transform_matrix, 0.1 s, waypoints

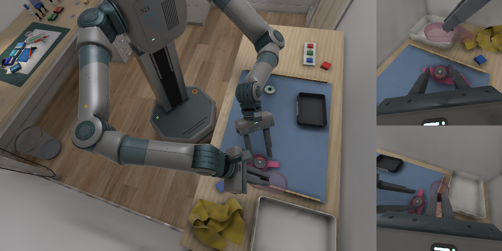R 838 -100 159, 49 52 -71, 73 -68 0, 13. L 765 -24 75, 66 -26 -71, -36 -93 0, 60. Base. Camera 852 -301 854, -43 16 -89, 59 80 -14
right matrix: 0.481 0.730 0.485 0.838 0.516 -0.683 0.517 -0.100 0.709 0.002 -0.705 0.159; gripper: 0.013
left matrix: 0.663 -0.361 0.656 0.765 -0.255 -0.933 -0.255 -0.024 0.704 0.002 -0.710 0.075; gripper: 0.060
base: 0.000 0.000 0.000

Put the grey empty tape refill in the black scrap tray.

right matrix: 0.482 0.735 0.476 0.838 0.519 -0.678 0.521 -0.100 0.706 -0.004 -0.709 0.159; gripper: 0.000
left matrix: 0.657 -0.367 0.658 0.774 -0.260 -0.930 -0.259 -0.028 0.707 -0.001 -0.707 0.045
